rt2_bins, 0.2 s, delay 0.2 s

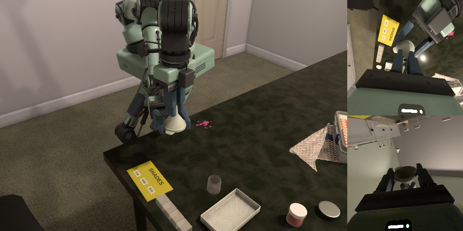R 309 516 141, 48 88 0, -88 48 0, 59. L 310 518 193, 0 -1 -100, -100 -5 0, 17. Camera 720 943 572, -57 -60 -56, -72 69 0

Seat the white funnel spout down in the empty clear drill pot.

0 128 128 128 128 128 128 107 128 128 128 128 128 128 215
